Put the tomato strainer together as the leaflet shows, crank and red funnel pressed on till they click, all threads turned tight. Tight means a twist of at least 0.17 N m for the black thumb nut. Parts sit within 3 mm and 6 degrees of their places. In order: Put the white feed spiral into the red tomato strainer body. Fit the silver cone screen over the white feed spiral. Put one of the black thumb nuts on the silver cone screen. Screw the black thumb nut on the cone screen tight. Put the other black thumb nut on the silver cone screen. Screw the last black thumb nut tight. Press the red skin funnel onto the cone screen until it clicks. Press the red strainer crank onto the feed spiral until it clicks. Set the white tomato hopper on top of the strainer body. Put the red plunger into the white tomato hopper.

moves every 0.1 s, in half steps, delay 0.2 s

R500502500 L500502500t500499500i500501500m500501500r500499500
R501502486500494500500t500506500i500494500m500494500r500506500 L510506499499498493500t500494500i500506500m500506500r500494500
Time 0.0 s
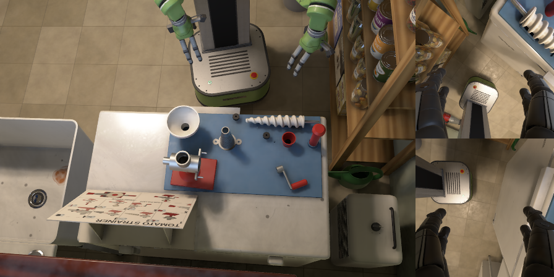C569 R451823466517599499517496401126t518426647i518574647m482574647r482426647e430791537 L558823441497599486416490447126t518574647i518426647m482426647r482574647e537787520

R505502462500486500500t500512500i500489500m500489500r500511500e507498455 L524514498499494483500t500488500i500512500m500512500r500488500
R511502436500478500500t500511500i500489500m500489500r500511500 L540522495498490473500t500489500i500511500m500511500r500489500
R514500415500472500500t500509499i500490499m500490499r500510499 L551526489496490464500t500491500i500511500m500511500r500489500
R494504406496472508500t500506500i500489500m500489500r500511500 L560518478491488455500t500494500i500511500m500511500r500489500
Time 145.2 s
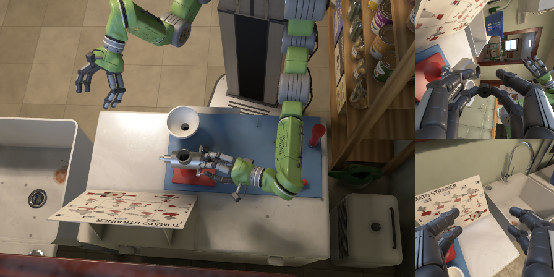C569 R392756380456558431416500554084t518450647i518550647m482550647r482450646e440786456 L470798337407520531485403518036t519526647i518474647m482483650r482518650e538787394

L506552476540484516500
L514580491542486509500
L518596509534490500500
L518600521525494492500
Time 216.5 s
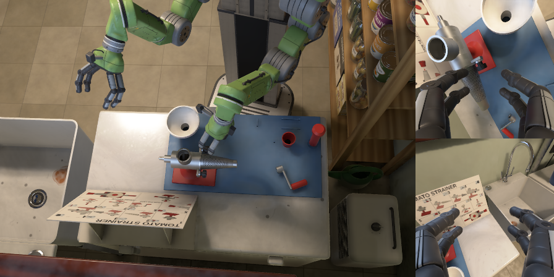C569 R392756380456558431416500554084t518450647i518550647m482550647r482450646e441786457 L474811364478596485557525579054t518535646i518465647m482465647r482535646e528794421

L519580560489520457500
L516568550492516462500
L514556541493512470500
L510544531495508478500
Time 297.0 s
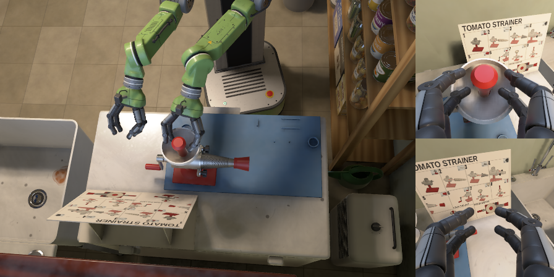C569 R403791365473558423406500533034t519475646i518525647m482525646r482475647e445778483 L449787354472559424406501535065t519540647i518459647m482465647r482536647e511755464

Lr500510500
Lm500492499r500509499
hold
Lr500507499
L505500512r500506500
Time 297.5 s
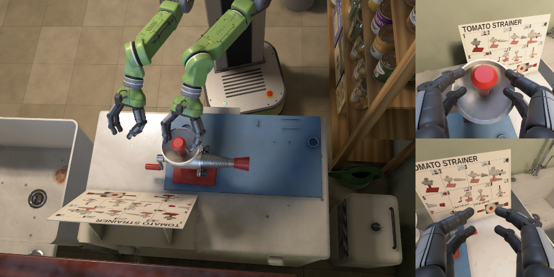C569 R403791365473558423406500533034t519475646i518525647m482525646r482475647e445778483 L449786354472559424406501535066t519541647i518459647m482458647r482543647e511754464

L511484525r500505500
L515462540m500496500
L517438548m500501500r500499500
L517422548m500504501r500495501
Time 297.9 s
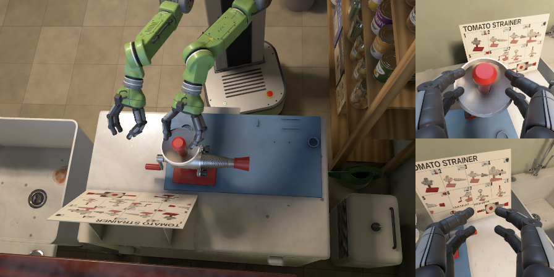C569 R403791365473558423406500533034t519475646i518525647m482525646r482475647e445778483 L450784357473560425406501535066t519541647i518459647m482454646r482547646e512755466

L515412540m500505501r500494501
L513418537m500504500r500495500
L514438538
L514468538
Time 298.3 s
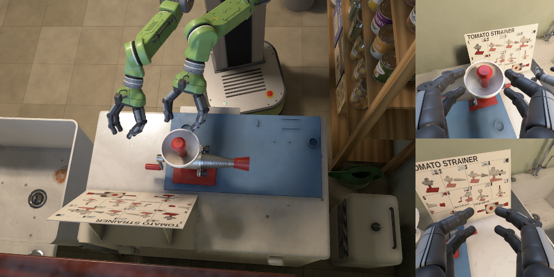C569 R403791366473558423406500533034t519475646i518525647m482525646r482475647e445778483 L454768365472559424406501535066t519541647i518459647m482457647r482543647e514755472

L511494532
L508508522
L505508512
hold
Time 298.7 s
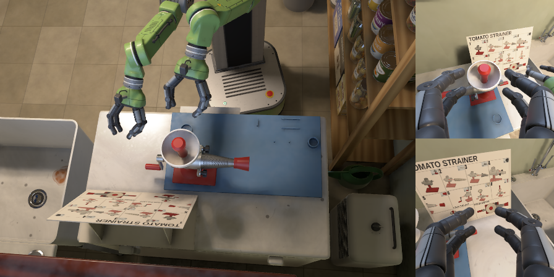C569 R403791365473558423406500533034t519475646i518525647m482525646r482475647e445778483 L456763372472559424406501535066t519541647i518459647m482459646r482541647e516755476

L501502502
hold
hold
R504510502499504490500t500497500i500503499m500503500r500497500
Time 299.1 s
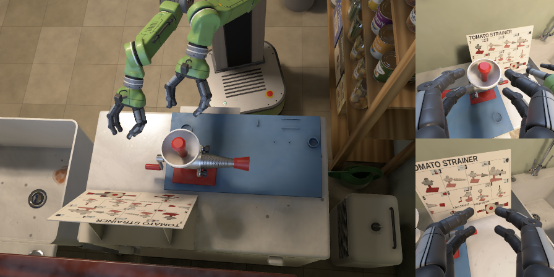C569 R403791365473558423406500533034t519475646i518525647m482525646r482475647e445778483 L456763373473560424406501535066t519541647i518459647m482459646r482541647e517756477

R504522499500508482500t500496500i500504499m500504500r500496500
R505534496499512474500i500503500
R506542495499516467500
R506550495499520459500
